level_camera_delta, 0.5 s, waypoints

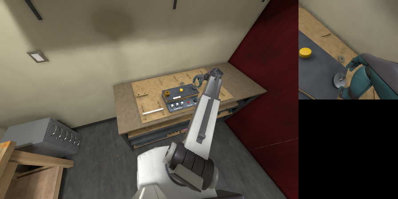R 451 674 695, 2 100 -1, -29 1 96, 56, tips 15 12 122, 24 83 123, 6 83 123, -8 31 78, -19 32 70. Base. Camera 1658, 0 80 60, 100 0 0

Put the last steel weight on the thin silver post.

R499482502500500500504t500498500i500502500m500502500r500500500l501499500 B500500500
